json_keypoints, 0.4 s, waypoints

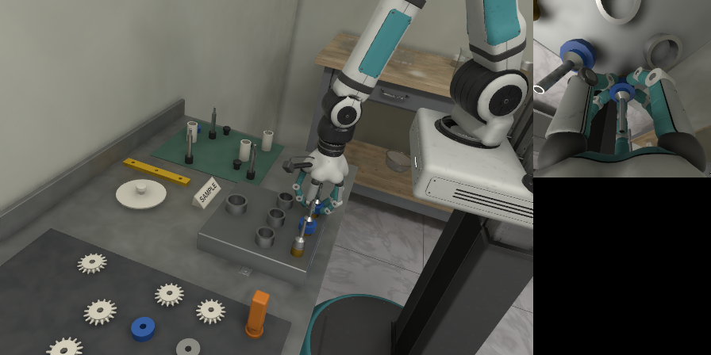R 346 134 83, 0 0 -100, -25 -97 0, 33, tips 0 -23 146, 23 -7 146, 15 20 146, -15 21 146, -23 -7 146. Base. Camera 329 923 638, 15 -82 -54, -95 -27 15
{"arm": {"points": [346.2, 134.2, 202.6, 352.6, 159.9, 82.6, 339.2, 108.6, 82.6], "thumb": [0.0, -23.3, 146.2], "index": [23.3, -7.3, 146.3], "middle": [15.1, 19.7, 146.0], "ring": [-14.9, 20.6, 146.0], "little": [-22.9, -7.0, 146.1]}, "base": [0.0, 0.0, 0.000]}

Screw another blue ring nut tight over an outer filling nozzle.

{"arm": {"points": [346.1, 133.8, 202.0, 365.0, 153.1, 82.0, 326.6, 114.7, 82.1], "thumb": [0.0, -24.4, 146.2], "index": [24.8, -7.4, 146.5], "middle": [15.3, 21.0, 146.3], "ring": [-15.9, 20.9, 146.2], "little": [-24.0, -7.1, 146.1]}}
